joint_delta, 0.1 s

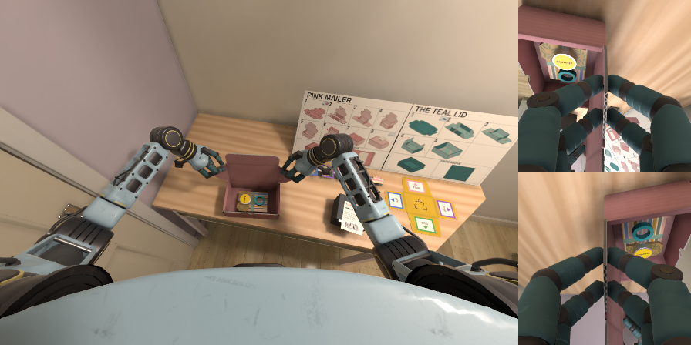R joints 12 17 -20 96 45 -84 -144, 471 -106 169, 12 48 -87, -97 25 0, 0, tips 19 -6 131, 19 8 131, -19 8 131, -19 -6 131. L joints 22 32 -30 89 63 -78 -150, 486 151 169, 7 -49 -87, 99 14 0, 0, tips 19 7 130, 19 -6 130, -19 -7 130, -19 6 131. Torso joints 872. Base. Head 0 60. Camera 123 0 775, 50 0 -87, 0 -100 0

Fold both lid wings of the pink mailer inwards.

R379441520625306557768501t500514492i500477487m500479488r500521488 L373504538655330578834500t500487494i500521488m500520488r500480489 B500500500
